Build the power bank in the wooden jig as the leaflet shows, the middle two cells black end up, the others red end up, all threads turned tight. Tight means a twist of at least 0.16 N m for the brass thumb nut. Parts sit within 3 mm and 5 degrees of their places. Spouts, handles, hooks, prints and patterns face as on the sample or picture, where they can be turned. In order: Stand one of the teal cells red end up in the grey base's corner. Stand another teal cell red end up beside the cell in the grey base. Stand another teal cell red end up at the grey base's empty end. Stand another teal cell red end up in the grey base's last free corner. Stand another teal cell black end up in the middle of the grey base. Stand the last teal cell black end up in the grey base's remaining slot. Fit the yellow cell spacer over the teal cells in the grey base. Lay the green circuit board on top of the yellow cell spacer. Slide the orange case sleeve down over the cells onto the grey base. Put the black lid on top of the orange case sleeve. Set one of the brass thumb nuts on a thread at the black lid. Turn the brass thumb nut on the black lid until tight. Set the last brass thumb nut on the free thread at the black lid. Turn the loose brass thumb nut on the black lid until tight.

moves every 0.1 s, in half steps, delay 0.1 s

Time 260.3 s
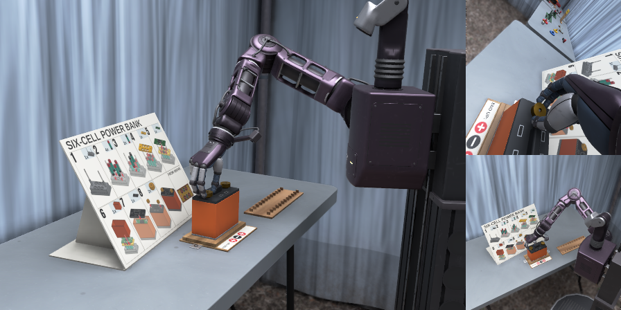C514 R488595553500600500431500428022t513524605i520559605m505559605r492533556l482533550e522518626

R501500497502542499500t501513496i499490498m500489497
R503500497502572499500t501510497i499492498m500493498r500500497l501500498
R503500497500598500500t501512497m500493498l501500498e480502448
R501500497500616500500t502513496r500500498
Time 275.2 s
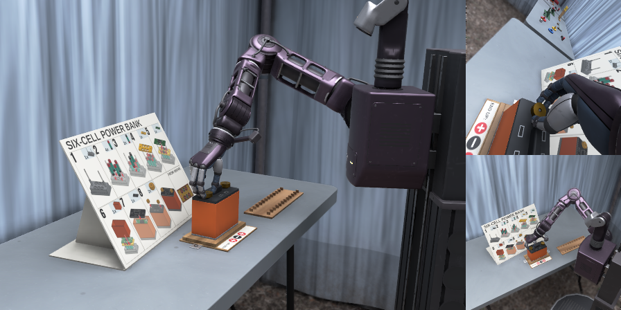C514 R488595553501600500423501436020t512524604i520557605m505556605r492534553l483533548e521519625

R501500497500598500500t501508498i500495499r500500498e481504450
R501500497501616502500t502509498m500494498r500500498l500500498
R500498496501622502500t502510497i499494498r500500498l500500498e481488398
R500500496503624501500t503512496i499494498m500494498r499500498e494468376
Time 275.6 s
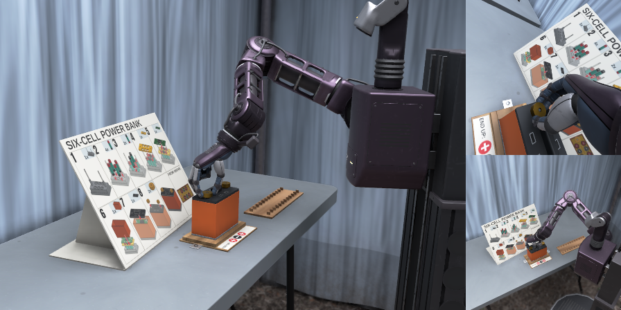C514 R488596553501600500400501499018t512525604i520556605m505555605r492534551l483533546e518519613

R500498496502624499500r499500498l500500498e508458364
R499498498503624501500t503514496i499493498m500494498r500501498
R499498498501626502500l500501498e510494391
R499500498500614500500e517492399
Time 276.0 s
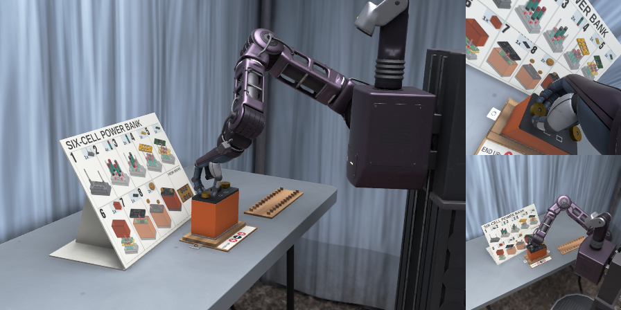C514 R488596552500600500431501572017t513525604i520556605m505554604r492534548l482533544e519515590

R499498498500596500500e523488408
R499498498500566500500r499501499l500501499e518494435
R500498500501534502500
R500498500
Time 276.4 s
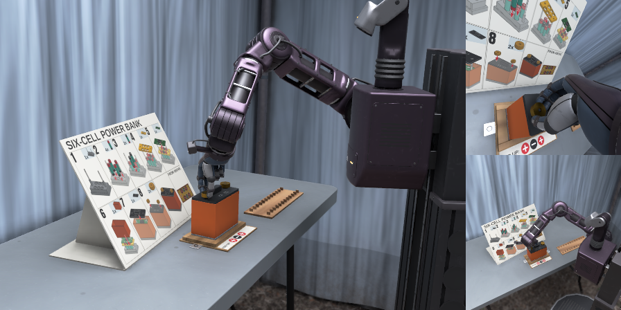C514 R488596552500600499472501596017t512525604i520556605m505554605r491535547l482534543e522513577

Rt504512497i499494499m500495498r500501499l500501500
Rt504514496m500494498
Rt503511497i499495499m500496498
R500498500500498500500t501504499i500498499m500499499
R500498500500496500500t500499500i500501500m500501500r500499500l500499500
R501498502500494500500t500497500i500503500m500503500
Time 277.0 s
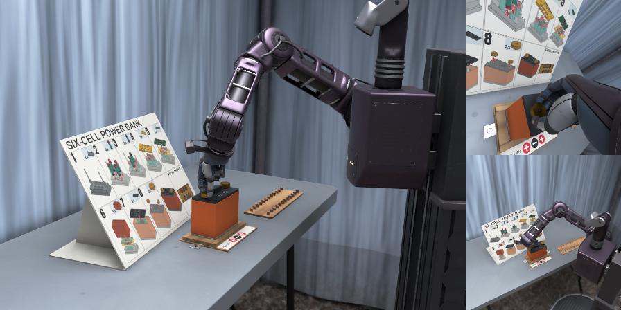C514 R488596552500600500472500596019t512524604i521556605m505555605r491536547l481535543e523513577

R503500501502490499500t500497500i500503500m500503500e497502510
R502500499502472499500e491504527
R502500499500450500500i500499500e484506549
R503500501499420498500t501499500i499500500m500502500r500500501l501499502e480508576
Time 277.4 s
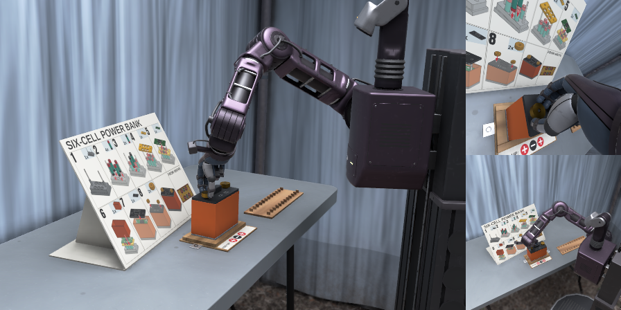C514 R488596552500600500460500592025t511521604i521559605m505558605r492535547l481534543e521514582

R503500501500400500500r500499505l501499504e483506590
R502500499498388501500t501498500i500501500r500499504
R502498499498386501500i500501500r500498504e507484585
R504498499500384500500r500499504l500500503e501508604
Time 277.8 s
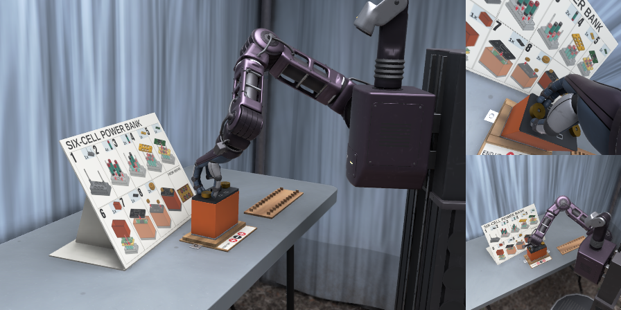C514 R488596553500600500412500548027t512519604i520559605m505559605r492534551l482533546e519513599

R504498499500386500500e497536621
R500500500500386500500r500501503
R498500501498388501500l500500501
R500500500498402501500
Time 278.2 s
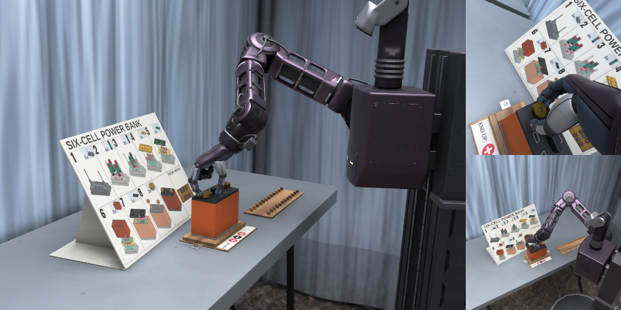C514 R488596553501600500401501484028t512519604i520560605m505560605r492533555l482533549e519518615

R502500499498424501500t500504500i500496500m500496500l501500501e516498541
R501500497500454500500i500501500
R502502495500478500500m500501500
R502502495500492500500t500503500
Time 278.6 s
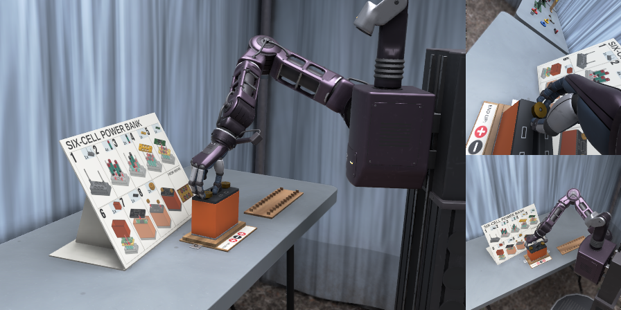C514 R488596553500600500424500435024t513522604i520559605m505557605r492534556l482533550e521518624

R503502497500496500500t500503500
Rt500503500
R502500499500506500500t500503500i500501500
R499500498500518500500t500503499i500498500m500498500
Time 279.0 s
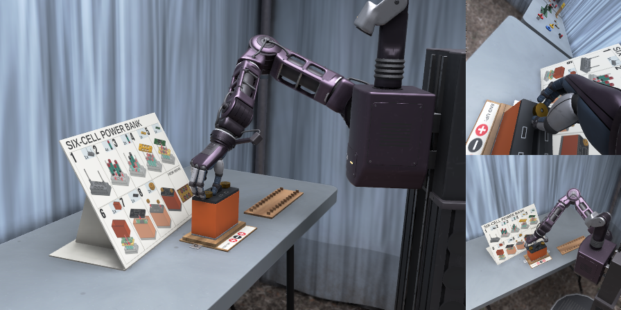C514 R488596552500600500426500433024t513524604i520561605m505560605r492534556l483533550e521519625

R499500498500532500500t501511497i499494499m500494499r500500498l500500498
R500498496500548500500t502519493i499490498m500490497
R500498496500562500500t502520492i499491497m500490496r500500497l500500498e488502468
R500498496500568500500t502520492i499490498m499489496l500500498
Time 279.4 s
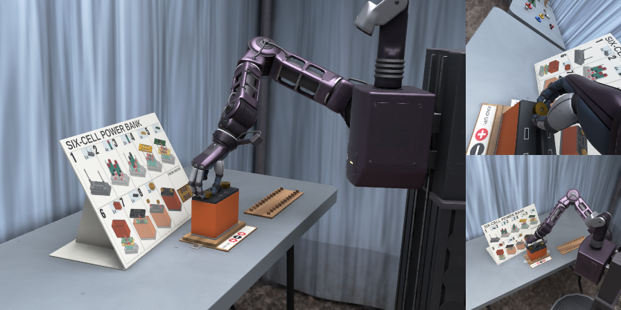C514 R488596552500600500412500452018t513527604i520557605m505558605r492534554l482533548e520520622

R500498496503570501500i499491498r500500498
R499498498502570499500r500500498l500500498e487496443
R499498498500570500500r500500498
R499498498500570500500r500500498l500501498e493490436
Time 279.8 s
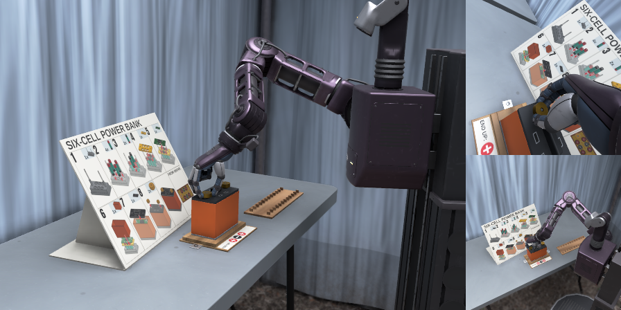C514 R488596552500600500400500490017t513527604i520556605m505558605r492534552l482533546e518520614

R499500498501570502500e501474423
R500498500503570501500t504520492m500489496r500500498l500501498e511460412
R500498500502570499500e514468418
R498498501500570500500e500502444
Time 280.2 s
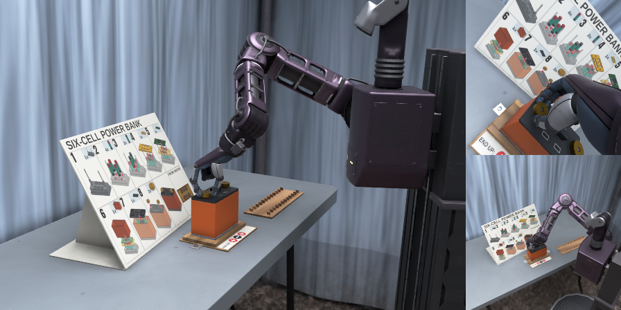C514 R488596552500600500409500540017t510528603i521556605m505558605r492534549l482534544e519514597

R498498501500570500500t507520492r500501499l500501499e496512455
R501500502500558500500e501506457
R501498502500546500500e508494459
R501498502500528500500t510520492r499501499
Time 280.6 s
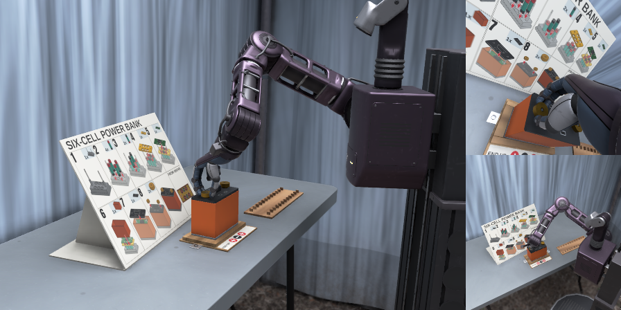C514 R488596552500600500433500574017t508527603i521556605m505557605r492535548l482535543e519515588

hold
hold
hold
R500500500500510500500t511521492i497491497m500492497r500501499e504496488
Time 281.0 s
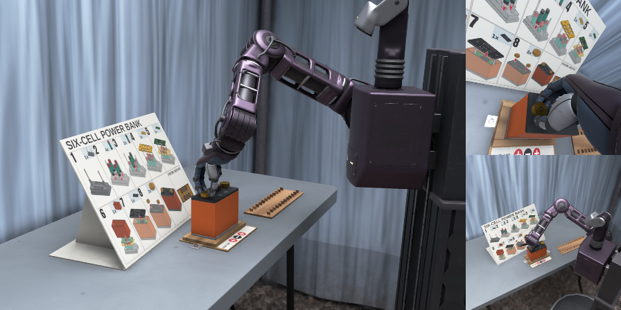C514 R488596552500600500440501580016t509527603i521556605m505556604r491535547l482536543e519515587

R500500500500520500500e508494476
R499500498500528500500
R499500498500528500500e506498472
R497500499500520500500
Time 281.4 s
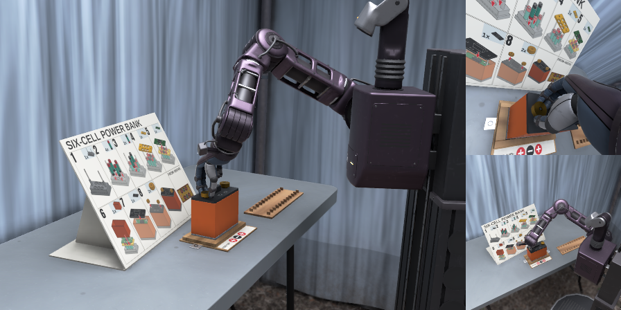C514 R488596552500600500450501587017t509527603i520557605m505556604r491536547l482536543e520515584

Rt512521491
hold
hold
R499498498t507511497i499495499m500496499
Rt500499500i500499500m500499500
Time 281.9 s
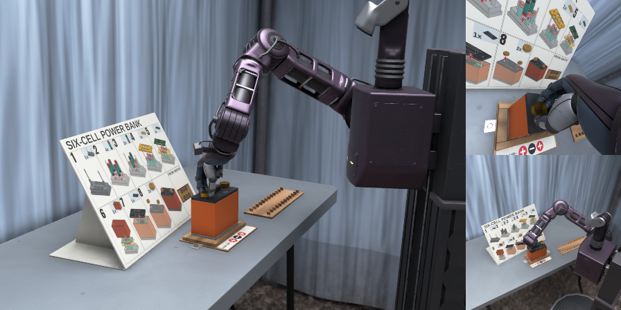C514 R488596552500600500456500590017t509527603i520557605m505556604r491536547l482536543e521514582

R500498500t500498500i500502500m500502500
Rt501497500i500503500m500503500
hold
Ri500499500m500500499
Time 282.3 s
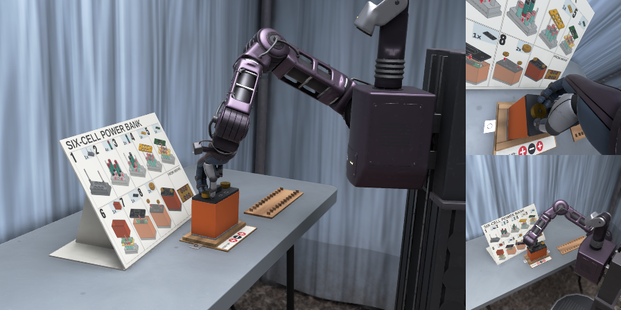C514 R488596552500600500456500590024t508523604i520560605m505559605r491536547l482536543e521514582

Rm500499500
hold
Rt502502500
R499500498
hold
Rt502502499
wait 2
Rt501503500
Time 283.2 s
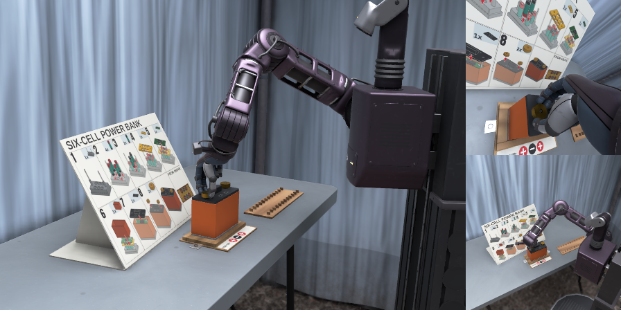C514 R487596552500600500456501590023t509522603i520558605m505558605r491536547l482536543e521514582

R502492499
R502476499e511480496
R506458498t502487500i500512500m500512500r500499503l500499503e523464493
R514444492t504478500i500517500m500517500e532452490
R532432483t502481500i500515500m500515500r500498506l500499503e544444486
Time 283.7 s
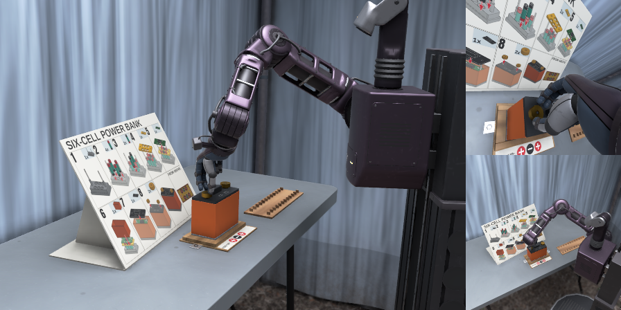C514 R488591552500600499456501590033t510518604i520564605m506564605r491536548l481535544e524509581

R548424475t501490500i500508500r500500503l501498504e556436479
R559422469r500500503l500499503e565434473
R561424468r500500502e570438471
R552438474l500500501e561452475
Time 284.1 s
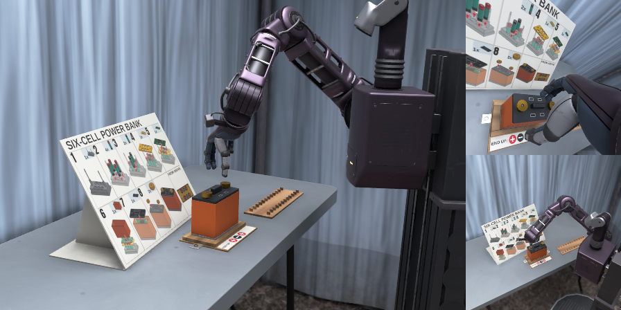C514 R495578548500600499456501590059t512503604i520575605m506575605r491535552l482533548e533499578

R536454482r500500502l501500501e549466481
R521472488e530480489
Rr500500501l501500501
Rr500499501
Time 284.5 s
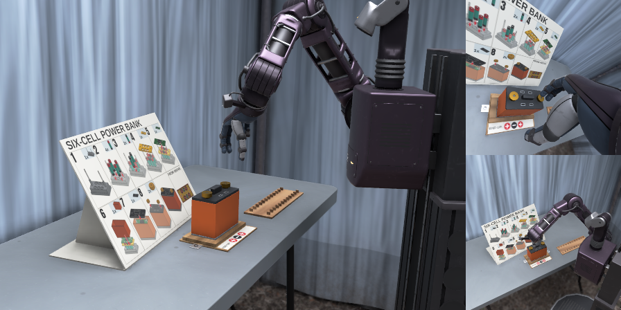C514 R503569544500600500456500590059t512503604i520575605m506575605r491535555l482533549e543491574

R500500500
hold
hold
hold
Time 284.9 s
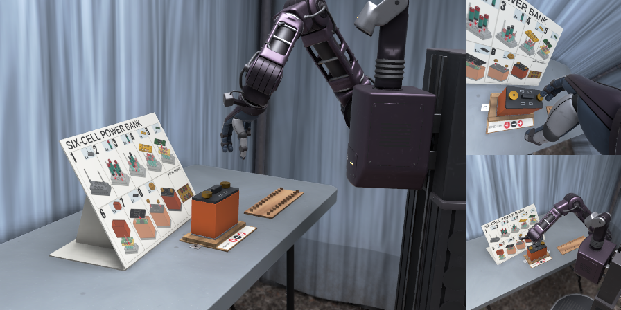C514 R503568544500600500456501590059t512503604i520575605m506575605r491534556l482533550e543492574

hold
hold
hold
hold
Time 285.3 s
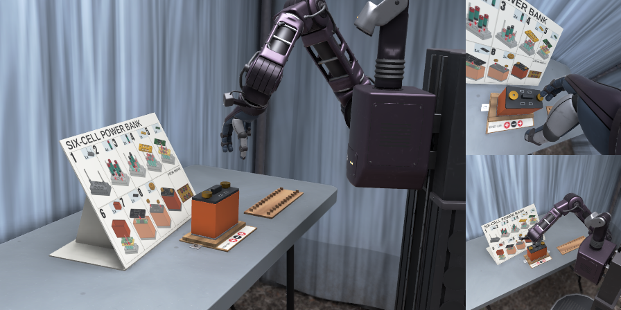C514 R503568544500600500456501590059t512503604i520575605m506575605r491534556l482533550e543492574

hold
hold
hold
hold
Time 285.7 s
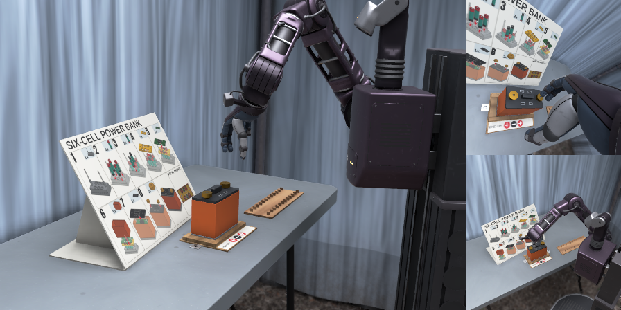C514 R503568544500600500456501590059t512503604i520575605m506575605r491534556l482533550e543492574

done
